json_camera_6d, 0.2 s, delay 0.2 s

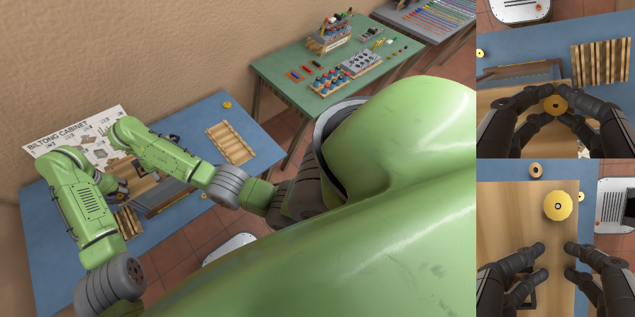R -296 53 724, 0 48 88, 57 72 -39, 22, tips 19 -20 147, 18 18 147, -18 18 147, -18 -17 147. L -426 134 673, -1 48 88, -90 38 -21, 2, tips 19 9 146, 18 -9 146, -18 -8 146, -18 10 146. Base. Camera 1676, 0 -48 -88
{"right": {"position": [-0.296, 0.053, 0.724], "rotation": [0.821, -0.503, 0.272, 0.571, 0.720, -0.394], "gripper": 0.022, "thumb": [0.019, -0.020, 0.147], "index": [0.018, 0.018, 0.147], "middle": [-0.018, 0.018, 0.147], "ring": [-0.018, -0.017, 0.147]}, "left": {"position": [-0.426, 0.134, 0.673], "rotation": [0.434, 0.794, -0.426, -0.901, 0.379, -0.213], "gripper": 0.002, "thumb": [0.019, 0.009, 0.146], "index": [0.018, -0.009, 0.146], "middle": [-0.018, -0.008, 0.146], "ring": [-0.018, 0.010, 0.146]}, "base": [0.000, 0.000, 0.000]}

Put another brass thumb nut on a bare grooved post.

{"right": {"position": [-0.295, 0.059, 0.735], "rotation": [0.821, -0.504, 0.269, 0.571, 0.719, -0.396], "gripper": 0.021, "thumb": [0.018, -0.019, 0.147], "index": [0.018, 0.017, 0.148], "middle": [-0.018, 0.016, 0.148], "ring": [-0.018, -0.020, 0.148]}, "left": {"position": [-0.427, 0.134, 0.674], "rotation": [-0.241, 0.852, -0.464, -0.971, -0.215, 0.109], "gripper": 0.000, "thumb": [0.018, 0.008, 0.146], "index": [0.018, -0.008, 0.146], "middle": [-0.018, -0.007, 0.145], "ring": [-0.018, 0.008, 0.146]}, "base": [0.000, 0.000, 0.000]}
